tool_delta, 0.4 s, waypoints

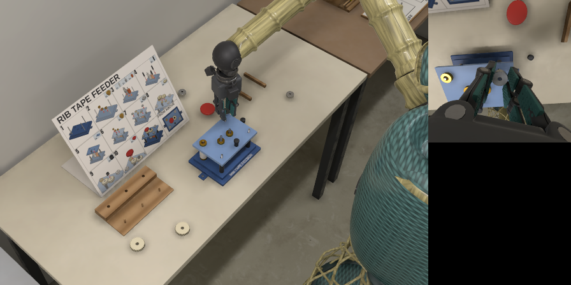R 42 1337 1207, 0 100 0, 88 0 48, 24. Base. Camera 1486, 0 78 63, 100 0 0

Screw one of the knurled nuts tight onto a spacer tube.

R499501506501500500489 B500500500
